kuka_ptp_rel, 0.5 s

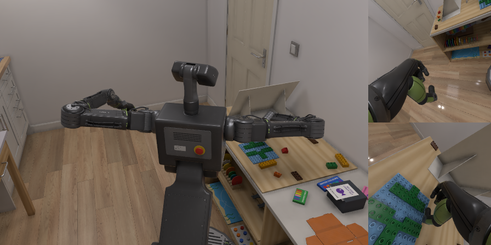R joints 75 72 -98 113 50 -39 24, 470 -304 65, 11 -17 -98, 85 53 0, 17, tips 17 25 107, 17 70 108, 6 43 74, -10 40 66, -21 39 60. L joints 62 125 -67 129 116 -45 -24, 279 424 231, 1 0 -100, -92 39 -1, 18, tips 17 -24 106, 17 -70 108, 7 -44 74, -10 -40 66, -21 -39 59. Torso joints 391. Base. Camera -1089 -267 1118, 82 22 -52, 24 -97 -5

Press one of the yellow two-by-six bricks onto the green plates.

R: PTP_REL {A1 0.01, A2 -0.17, A3 0.00, A4 -0.13, A5 0.04, A6 -0.09, A7 0.00}
R: GRIP(16.9)
L: PTP_REL {A1 -0.08, A2 -0.20, A3 -0.03, A4 -0.20, A5 -0.03, A6 -0.01, A7 -0.02}
L: GRIP(17.9)
SET_base({forward -66.1, left -40.6, turn_left 0.31})
